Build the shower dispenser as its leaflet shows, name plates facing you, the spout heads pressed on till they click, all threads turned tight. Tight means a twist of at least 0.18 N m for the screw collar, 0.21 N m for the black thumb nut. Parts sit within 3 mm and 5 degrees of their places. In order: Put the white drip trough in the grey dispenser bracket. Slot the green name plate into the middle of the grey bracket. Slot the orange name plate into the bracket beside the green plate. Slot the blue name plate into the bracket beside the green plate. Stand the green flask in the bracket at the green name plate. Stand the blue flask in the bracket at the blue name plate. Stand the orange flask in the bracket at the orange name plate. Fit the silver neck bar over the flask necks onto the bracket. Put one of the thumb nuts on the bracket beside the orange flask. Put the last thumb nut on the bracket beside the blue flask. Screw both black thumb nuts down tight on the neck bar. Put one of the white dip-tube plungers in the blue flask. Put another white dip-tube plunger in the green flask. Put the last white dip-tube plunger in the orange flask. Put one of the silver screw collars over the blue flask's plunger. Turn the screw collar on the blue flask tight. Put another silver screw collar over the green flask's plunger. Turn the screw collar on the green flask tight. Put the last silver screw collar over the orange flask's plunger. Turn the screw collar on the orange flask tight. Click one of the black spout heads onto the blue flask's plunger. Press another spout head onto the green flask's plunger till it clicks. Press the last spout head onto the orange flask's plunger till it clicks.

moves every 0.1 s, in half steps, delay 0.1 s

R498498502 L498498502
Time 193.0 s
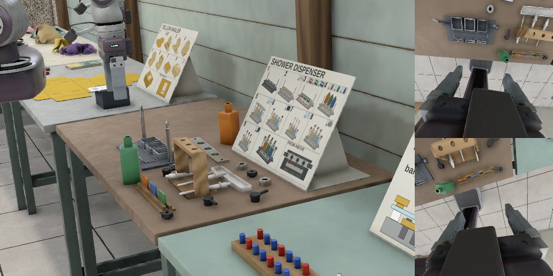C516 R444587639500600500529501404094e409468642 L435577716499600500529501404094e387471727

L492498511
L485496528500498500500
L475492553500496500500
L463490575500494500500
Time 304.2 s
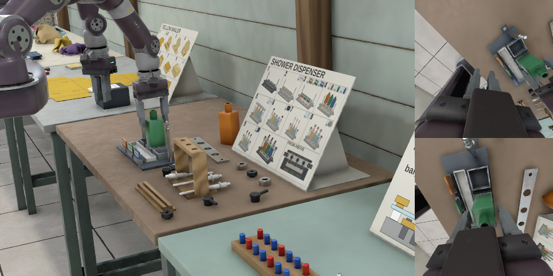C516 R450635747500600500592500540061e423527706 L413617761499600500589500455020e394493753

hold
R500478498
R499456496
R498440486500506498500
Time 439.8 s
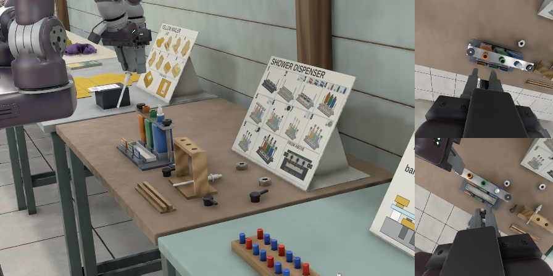C516 R440588727515592536589504454012e416482664 L443597761500600500547500412028e406484741

R504496507527500487500e488518470 Le499500502
R497496510525498491500
R498496508525498491500e486532463 Le500500500
R503498505524498490500e491520479
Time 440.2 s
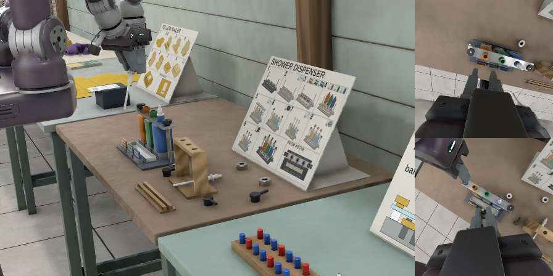C516 R441588730520582553590506456012e413487657 L443597761500600500547500412028e406484741

R507498506525500486500
R506496510527500485500
R503496511531498486500e507512512
R501496511533498486500e512514524
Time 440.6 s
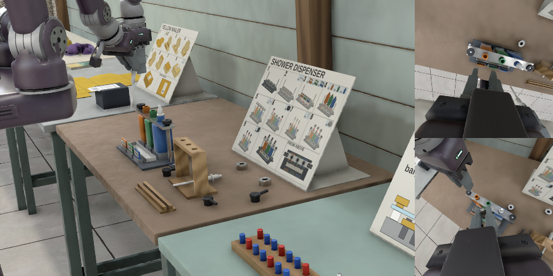C516 R443587731528570566590505457012e412489656 L443597761500600500547500412028e405484741

R506500514527502485500e512518539
R514508523521508483500e512526555 Le500498500
R516512525514510485500e506526552
R513510520507510490500e500522535
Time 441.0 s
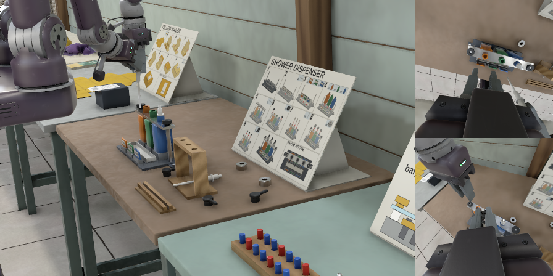C516 R445588735536553576589503455012e415493664 L443597761500600500547500412028e406483742

R507504510504506495500e499512518
Re498506508
R499500498
hold
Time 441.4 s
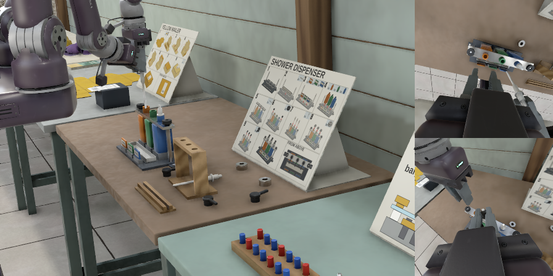C516 R447590738541550576588501452012e415496669 L443597761500600500547500412028e406484741

hold
hold
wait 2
R508500517
R517504534
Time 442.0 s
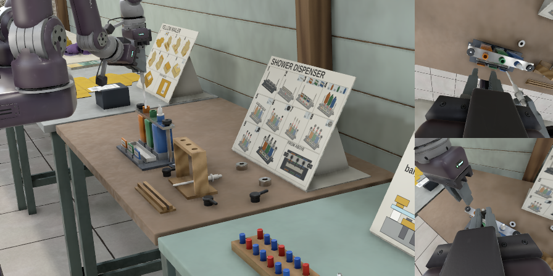C516 R447590738541550576588501452012e416497670 L443597761500600500547500412028e406484741

R521516537
R519532530502500499500
R510558515
R501580502
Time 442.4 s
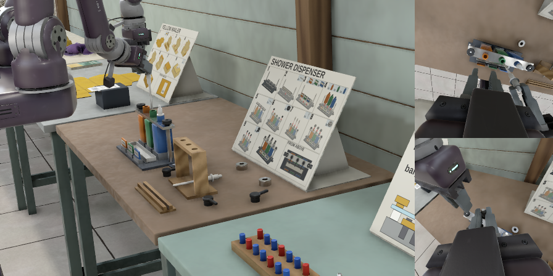C516 R451595746541549577588501452012e419504677 L443597761500600500547500412028e406484741

R499582498
R497576495
R497560495
R497544495
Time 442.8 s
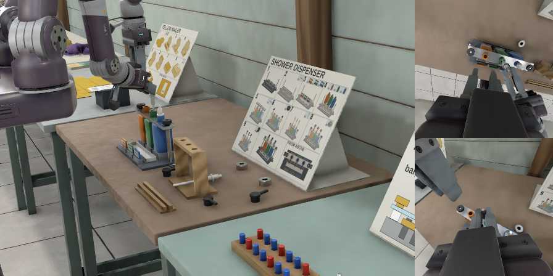C516 R451612746541549577588501452012e422517685 L443597761500600500547500412028e406484741

R497538495499500502500
R499534496
R499520498
hold
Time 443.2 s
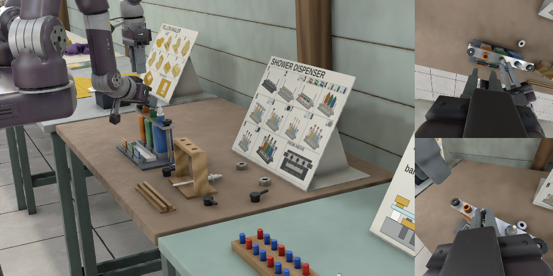C516 R451620746541549577588501452012e423523688 L443597761500600500547500412028e406483741

hold
hold
hold
R499502498498500499516 L493498510500496500500
R497500495 L487498525500490500500
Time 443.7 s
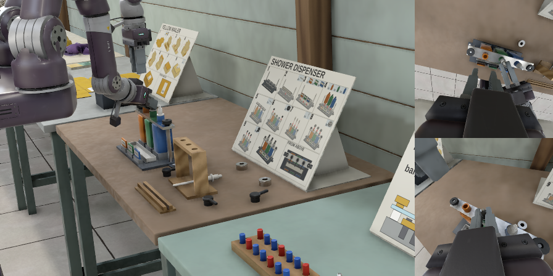C516 R451620746542549577588501452019e423524688 L442597762500600500548500412028e406484742

R492488485499500502500 L479498544500484500500
R484474475499500502500 L474498557500480500500
R483468472491498504500 L471498558502478501500
R485472473481494507500 L473498553502480501500
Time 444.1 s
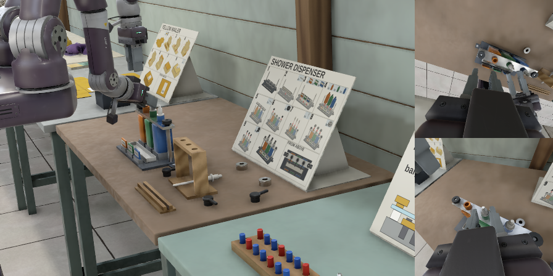C516 R449617742541551576588501452028e422521686 L438597771500600499557499418028e404484746

R488480478474492511500 L479498540502486501500
R492488483471490515500 L487498523502490501500
R494490486469490514500 L495498511
R494488484467490514500
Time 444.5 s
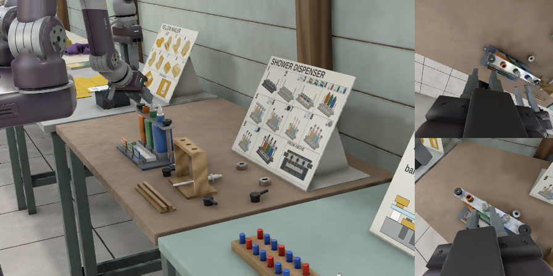C516 R447613739530569566591500458028e422507680 L435597779500600500565500424028e402485751

R494488484467494516500
R494490484467498516500
R494492486465498515500
R494490486465500515500 L499498498
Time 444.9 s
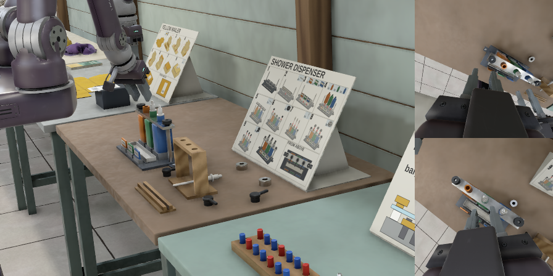C516 R446612736521584550592501461028e422501678 L435597779500600500565500424028e402485751

R496490484465500515500e508480517 Le501500498
R495488482465500515500e511486520
R494490484465500515500e511492522 Le499498502
R494488484465500513500
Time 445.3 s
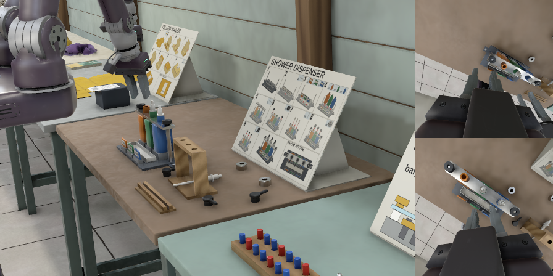C516 R445610733511596527592501461028e423497680 L435597779500600500565500424028e402485751

R494488484467500514500
R494488486471500513500
R495490488479500509500
R496494491486500506500
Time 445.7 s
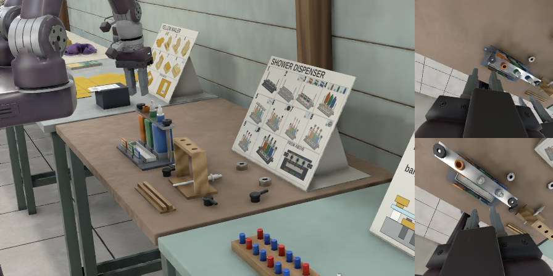C516 R443608731502600505592500461028e425498684 L435597779500600500565500424028e402485751

hold
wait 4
L499498496
hold
hold
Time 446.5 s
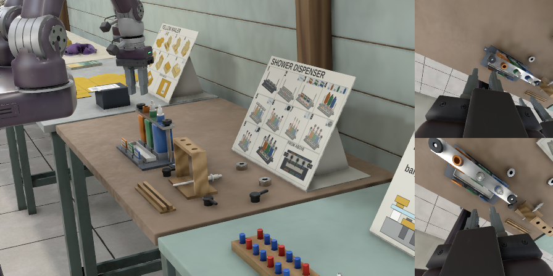C516 R443607730499600500592501461028e426499685 L435597779500600500565500424028e402485751

hold
B503500500
B514500500
B528500499
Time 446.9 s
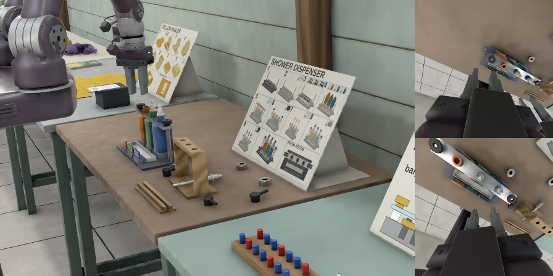C516 R444607731500600501592500461028e428499686 L436596779500600500565500424028e404485752

L508500500 B541501499
B549501499
B553501499
R501498498 B552501499
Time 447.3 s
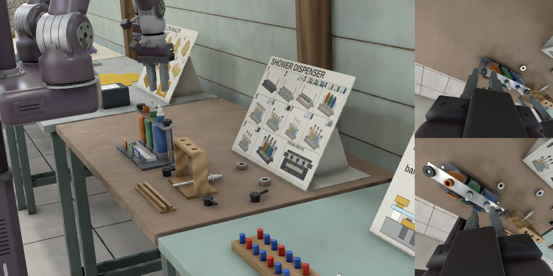C516 R464607739499600500592501461028e446499694 L455597788500600500565500424028e422485760

B545501499
B534500499
B520500499
hold
